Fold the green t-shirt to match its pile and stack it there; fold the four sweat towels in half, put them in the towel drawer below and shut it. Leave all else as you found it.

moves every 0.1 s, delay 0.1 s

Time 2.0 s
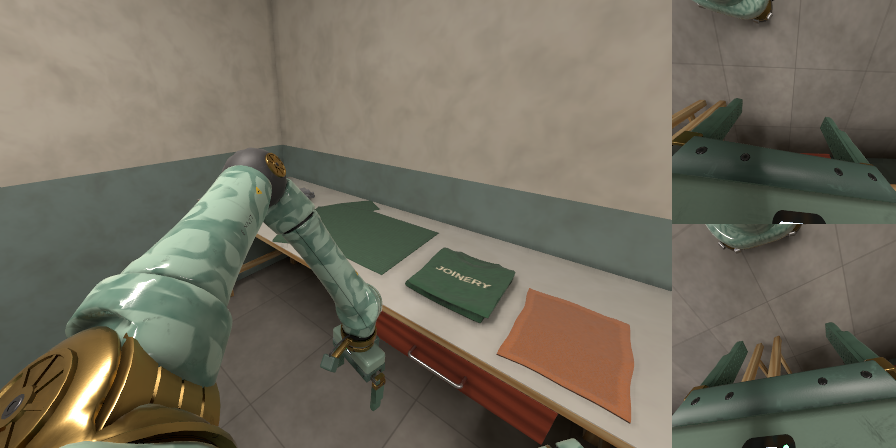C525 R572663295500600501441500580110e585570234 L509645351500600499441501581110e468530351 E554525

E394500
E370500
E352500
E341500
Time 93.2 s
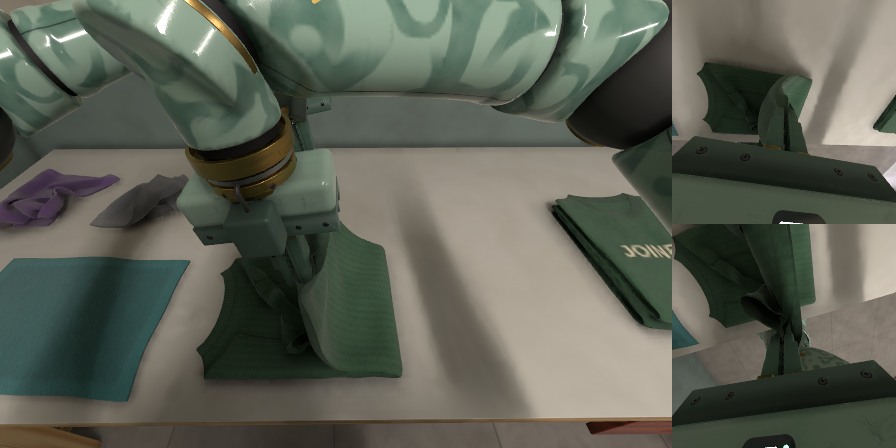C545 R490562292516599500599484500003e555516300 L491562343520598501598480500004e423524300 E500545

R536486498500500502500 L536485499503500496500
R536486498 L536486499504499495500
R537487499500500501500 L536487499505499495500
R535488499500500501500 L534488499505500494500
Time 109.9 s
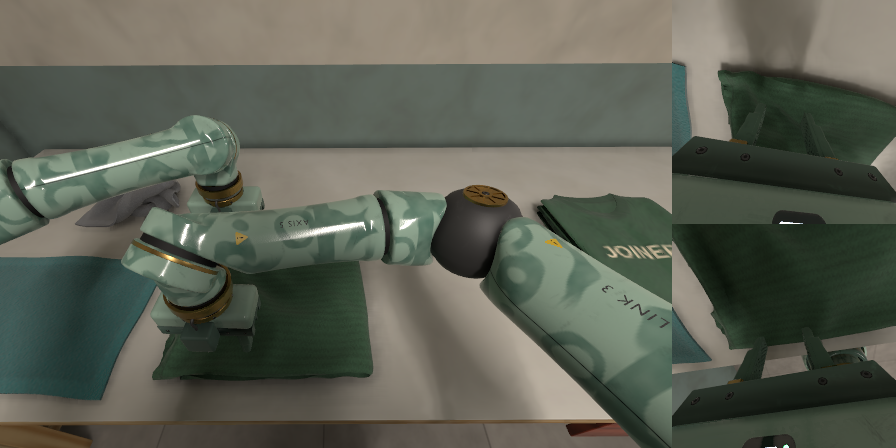C545 R459607292493600500600507500050e534553299 L455607339499600501600501500050e398548292 E500545

hold
hold
hold
hold
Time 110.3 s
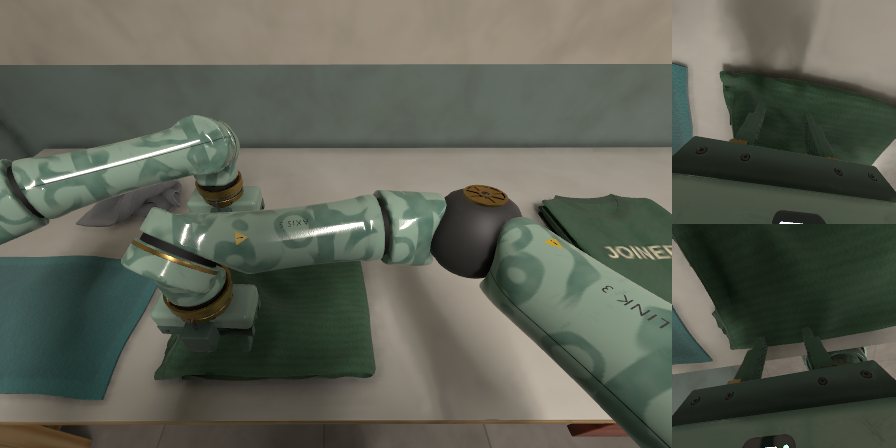C545 R459607292493600500600507500050e535553299 L455607339499600500600501500050e399548292 E500545

R512498499500500499510 L514498499500500500510
R525496499 L530496499
R537495500500500499500 L544495500
R545495500500500498500 L551496500
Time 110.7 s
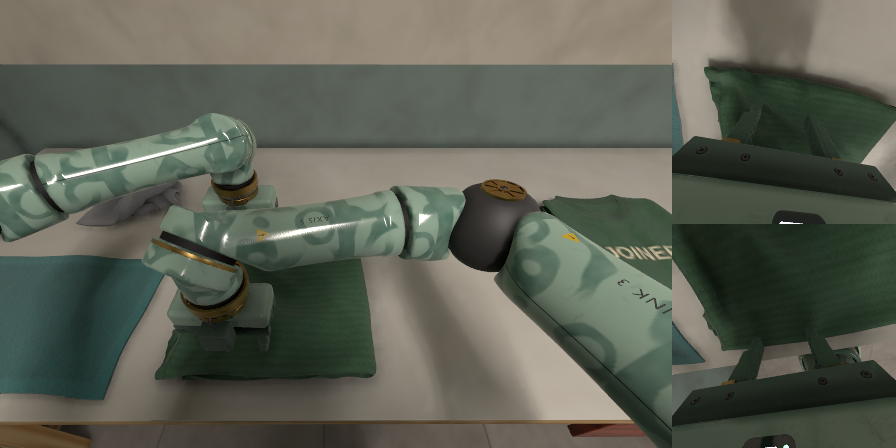C545 R466606292494600500600506500060e540552300 L464606339500600500600500500060e404548294 E500545

R548496499500500497500 L553496499
R549497499499500497500 L552497499
R548498499499500497500 L550498499
R547500499500500497500 L548500499500500499500
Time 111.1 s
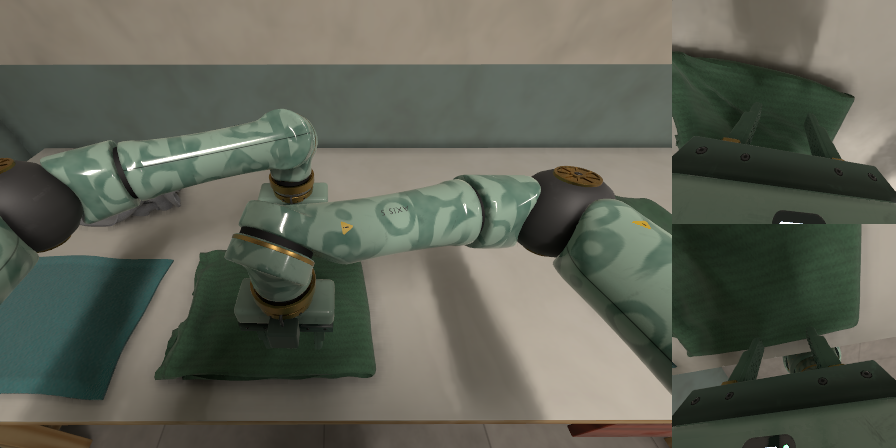C545 R487605292497600500600503500060e558550303 L487605339499600500600501500060e422547301 E500545

R547505499 L546504500
R545510499499500498500 L542510500
R535514499 L532513500
R523514499 L520514500
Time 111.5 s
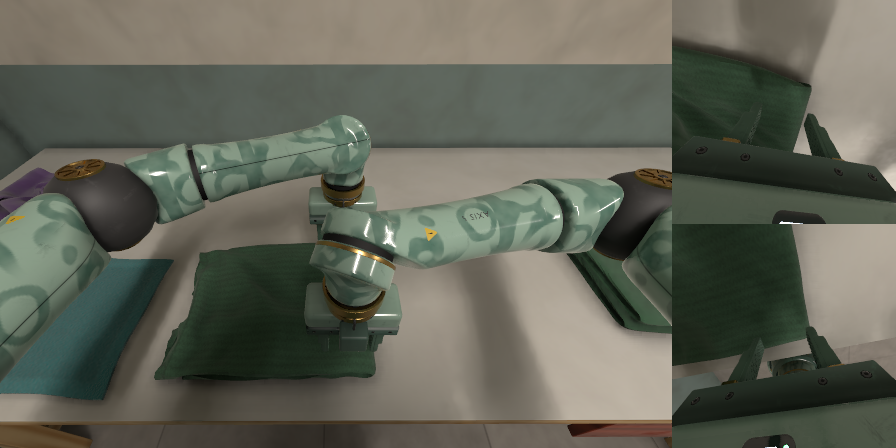C545 R506608292500600500600500500060e576550302 L506608339500600499600500500060e440549303 E500545

R511508499 L509509500
hold
R500500499
hold
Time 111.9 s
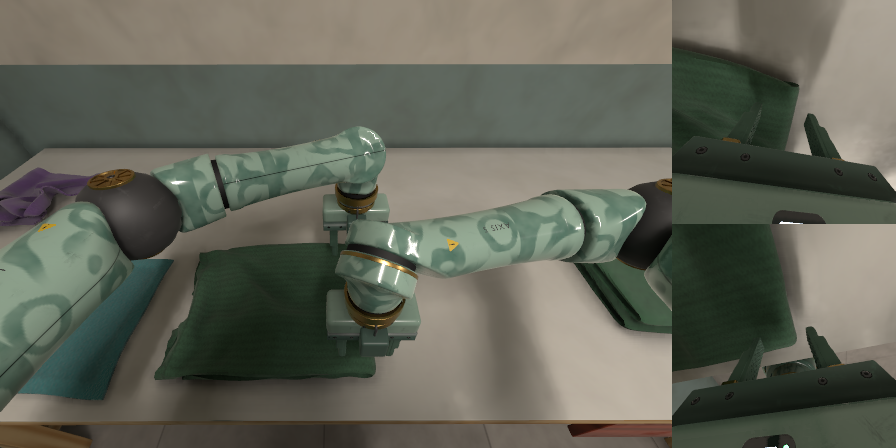C545 R511611292500600500600500500060e583552300 L510611339500600500600500500060e446551303 E500545

hold
hold
R499502500 L500502500500500501500
R499504500501500501500 L499505500
R499507500500500502500 L499507501500500502500
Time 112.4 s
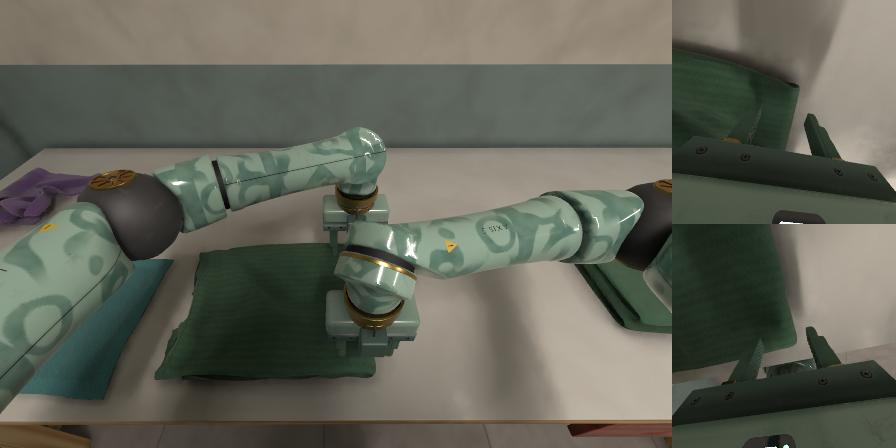C545 R511612292500600500600500500060e583552300 L510612339499600500600501500060e447551303 E500545

R499509499500500502500 L499508502500500502500
R498509499500500502500 L499509502500500502500
R498509499500500503500 L498510502500500502500
R498510500500500503500 L498510502501500503500
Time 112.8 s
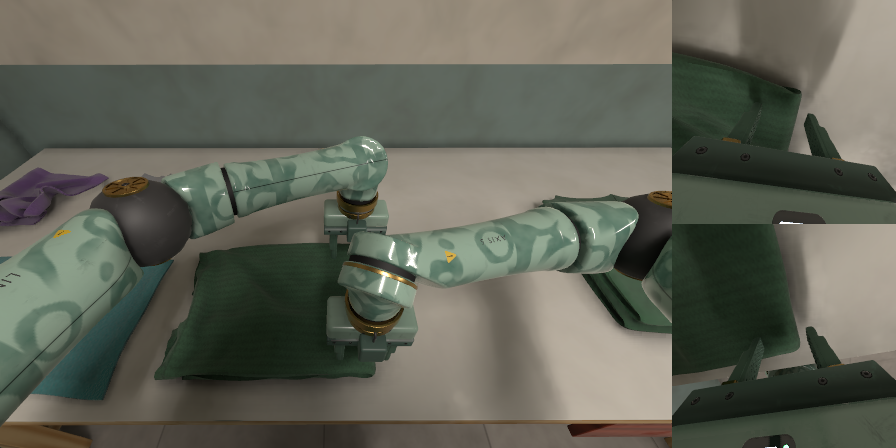C545 R510616292497600500600503500060e583555299 L509616340497600499600503500060e449553302 E500545

R498509500 L499509501
R498509499500500502500 L499509501500500502500
R498509499500500503500 L498509502500500502500
R499507500 L499507502500500502500
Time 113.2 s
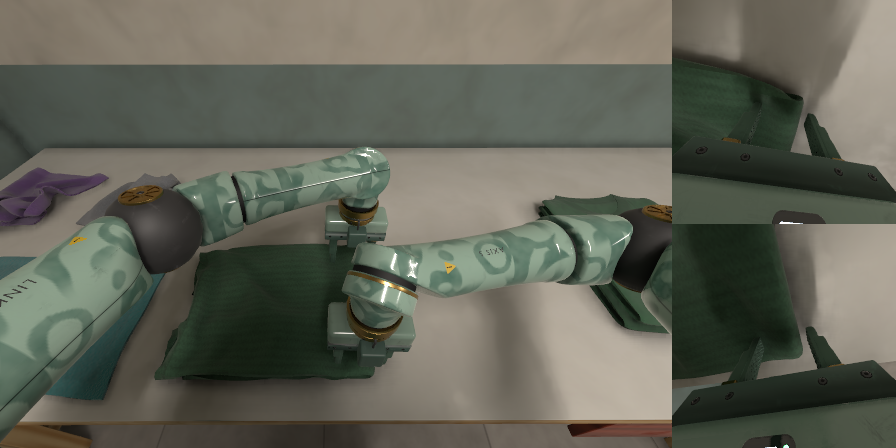C545 R509619292494600500600506500060e585559298 L509619341494600500600506500060e451555301 E500545

R499505500501500501500 L500505501
hold
R500503500
hold
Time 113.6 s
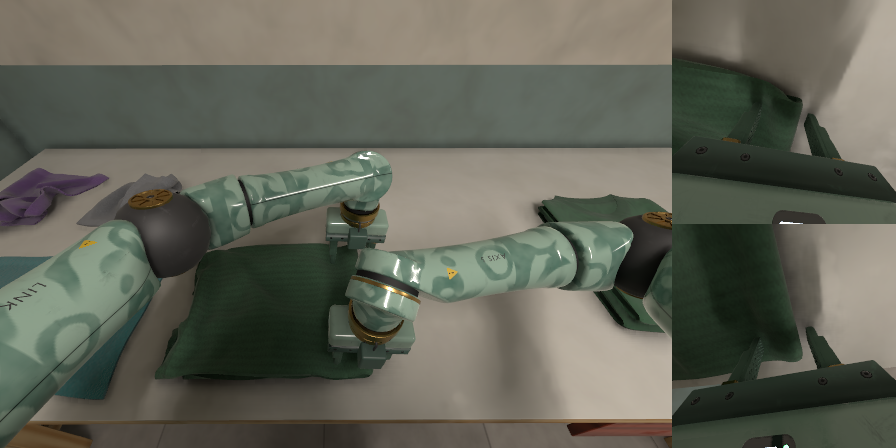C545 R509621292491600500600509500060e586561297 L509621341491600500600509501060e453556301 E500545

hold
R500502500499500499497 L499502501500501500497
hold
R501503500500500499497 L500502500
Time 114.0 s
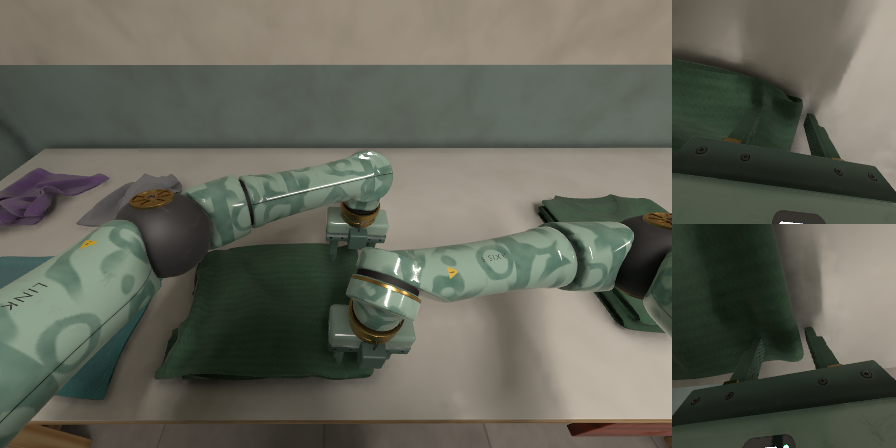C545 R509621292491600500600509500057e586561297 L509621341491600500600509500057e454556301 E500545

L501502500500500499497
R501503500500500499497
L501502500500500499497
R502503500500500499497
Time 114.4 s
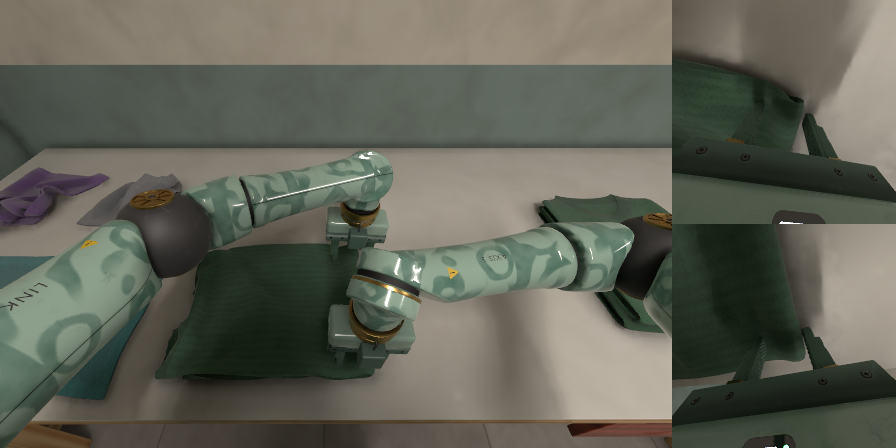C545 R509621292490600500600510501052e586561297 L509621341491600500600509500055e454556301 E500545

L501502500500500499497
R502503500500501498497
L501502500500500499497
R502503500499500498497
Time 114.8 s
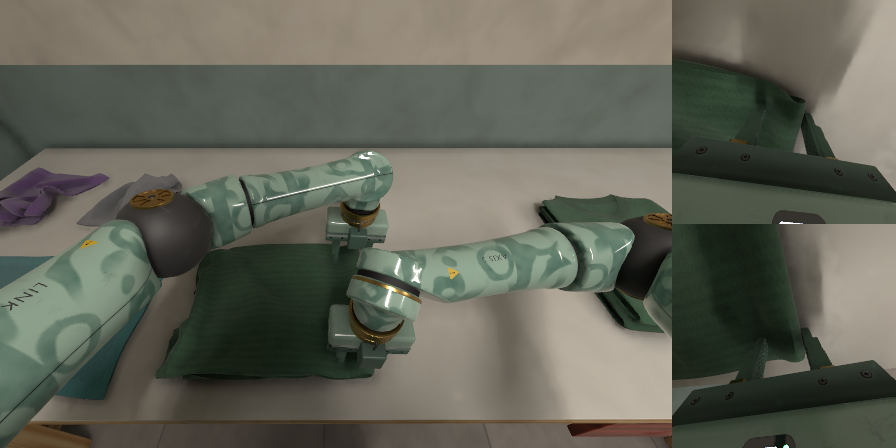C545 R509621293490600500600510500047e586561297 L509621342490600500600510500050e454556301 E500545

L501502500500500499497
R502503500500500499497
L501502500500500499497
R502503499500500499497
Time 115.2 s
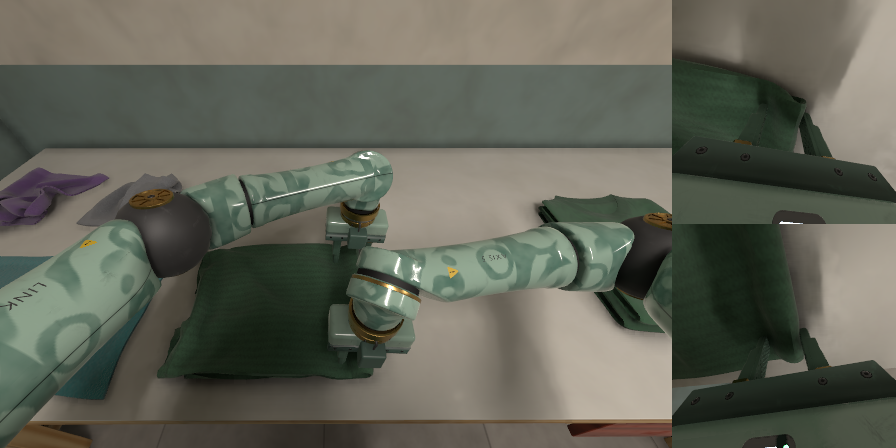C545 R509621293490600500600510500042e586561297 L509621342490600500600510500045e454556301 E500545

L501503499500500499497
R502503500500500498497
L502503499500500499497
R502503499500500498497
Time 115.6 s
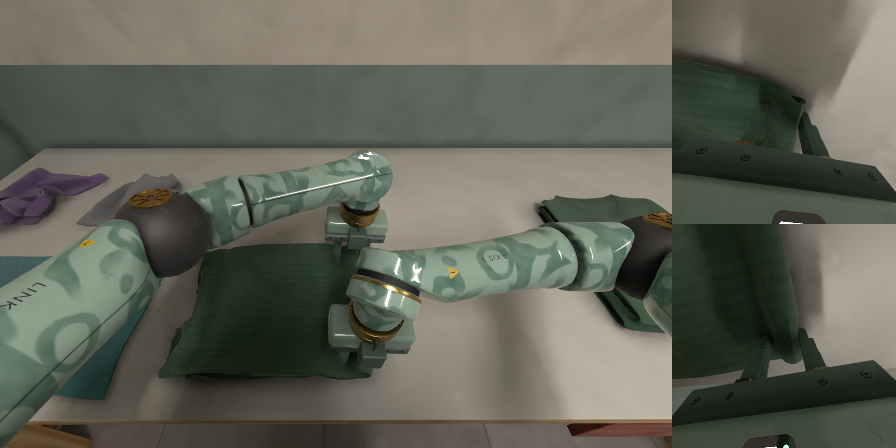C545 R509621293490600500600510501038e586561297 L508621342490600500600510500038e454556301 E500545

L501503500500500499497
R502503500499500499497
L501503499499500499497
R502504500500501499497
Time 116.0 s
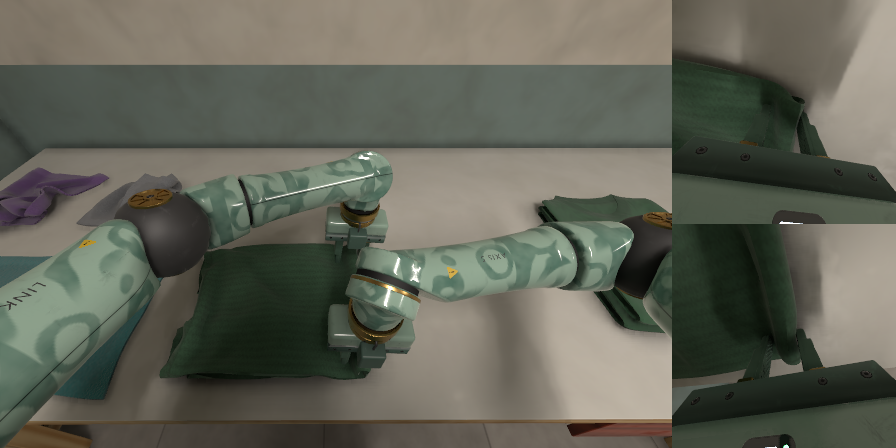C545 R509621293490600500600510501034e586561297 L508621342491600501600509500035e454556301 E500545

L502503500500500499497
R502503499500500499497
L501503499500500499497
R502504500499500498497 L501503499
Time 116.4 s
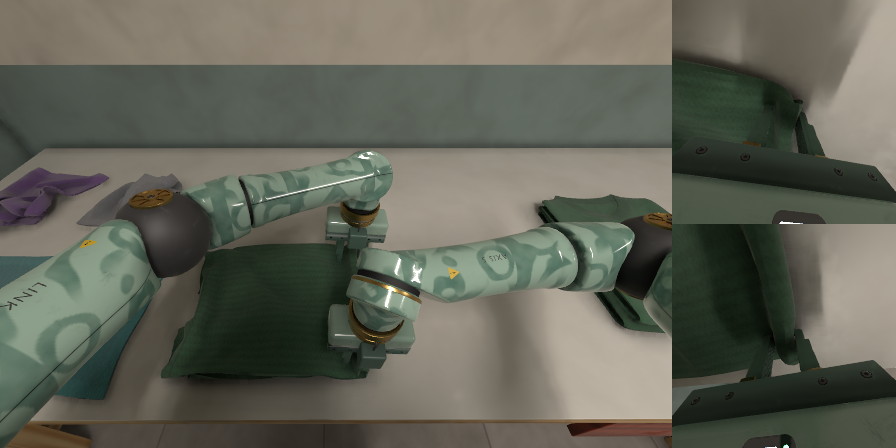C545 R509621293490599501599510500029e586561297 L509621342491600500600509500032e454556301 E500545

L501503500500500499497
R503503500500500499497
R503504500500500499500 L502503499499500499497
R502504499500500499497
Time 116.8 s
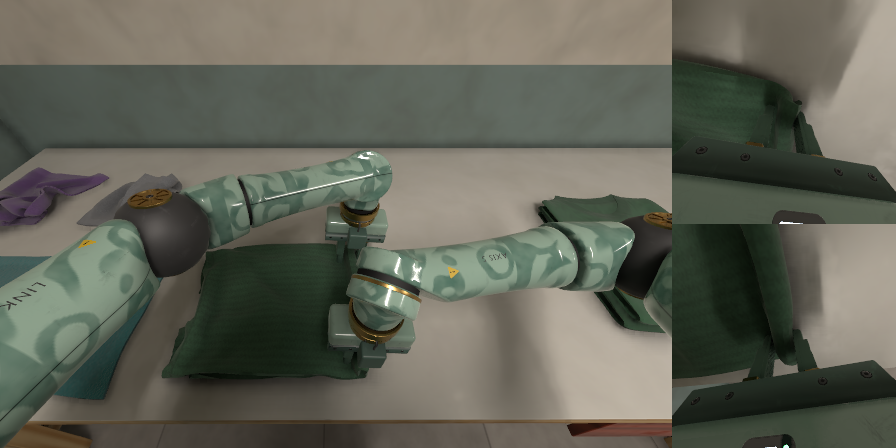C545 R509621293490600500600510500026e586561297 L508621342491600501600509500028e454556301 E500545

L501503499500500499497
hold
L501503500500500499497
hold
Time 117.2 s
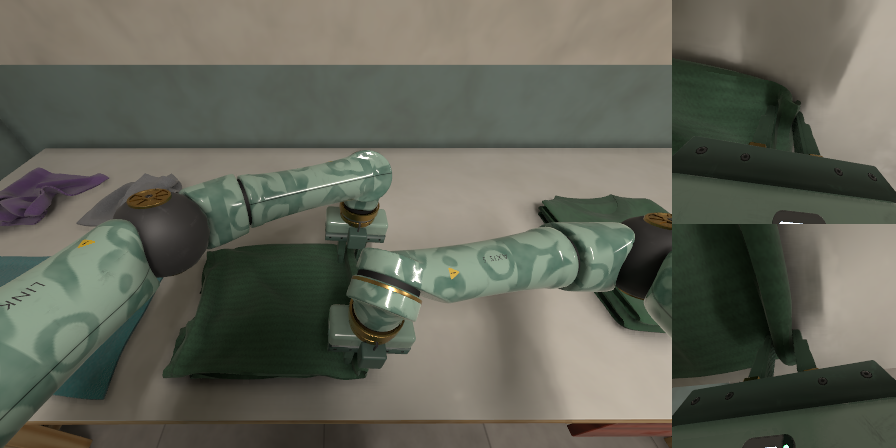C545 R509621292490599501599510501025e586561297 L508621342491600500600509500022e453556301 E500545

L501503499500500500497
hold
L502503500499500499497
hold
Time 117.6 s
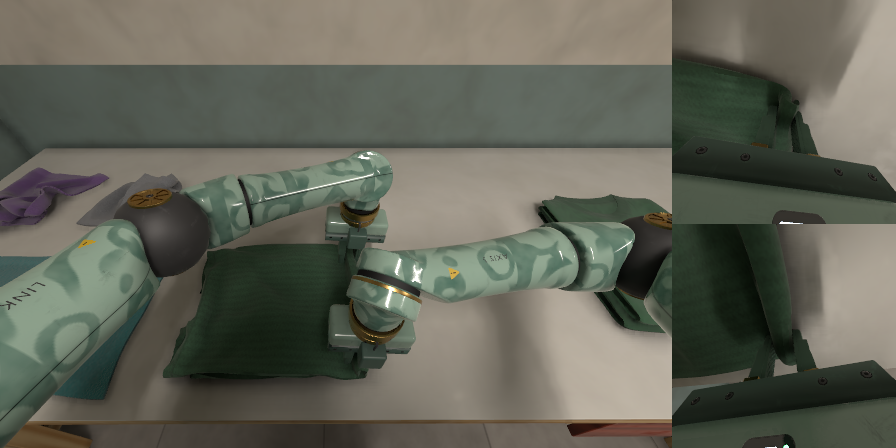C545 R509621292490599501599510501025e586561297 L508621342490600501600510500021e454556301 E500545

L501504499500500499497
hold
hold
R502504500499500498490 L501503500500500499491
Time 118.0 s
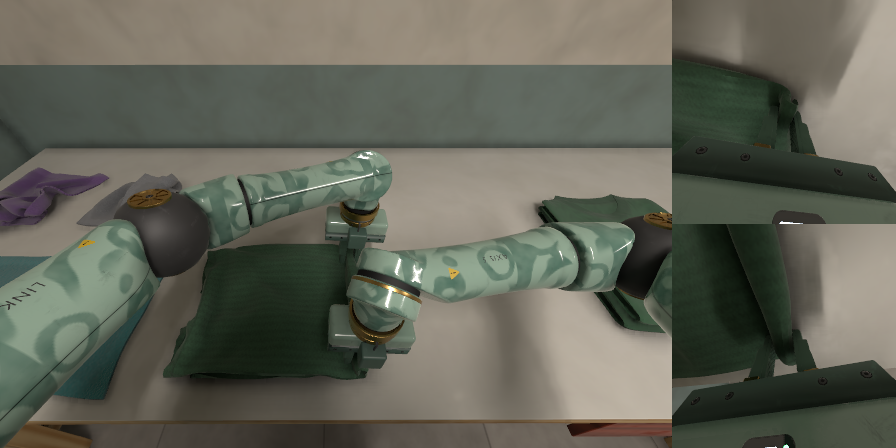C545 R509621293490599501599510501024e586561297 L508621342491600500600509500017e453556301 E500545

R502504500499500498490 L501503500500500499491
R502504500500500499491 L501504500500500500495
R501504499500500499491 L501504500499500500495
R501504499499501499492
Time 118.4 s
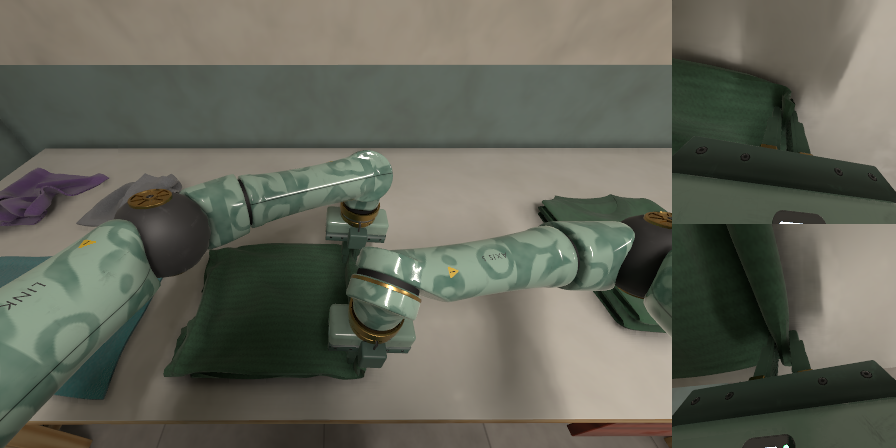C545 R509621293491600501600509501013e586560297 L509621342491600500600509500008e454556301 E500545

R500505500499500499494 L500504500500500499500
R500505500500500499494
R500505499500500499495
R501506499499500500495
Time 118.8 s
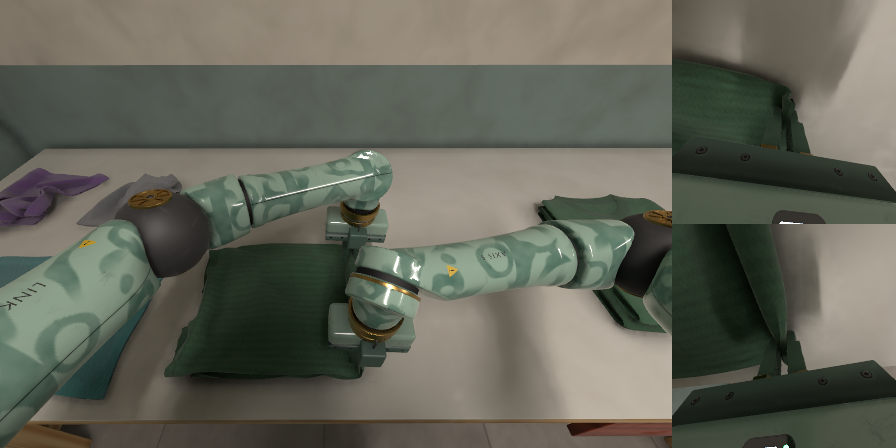C545 R509620293491600500600509500009e586560298 L509621342491600500600509500008e454556301 E500545

R501506499
hold
R500505499500500499500 L500503500
R499497499500500497500 L499495500500500498500e492494502
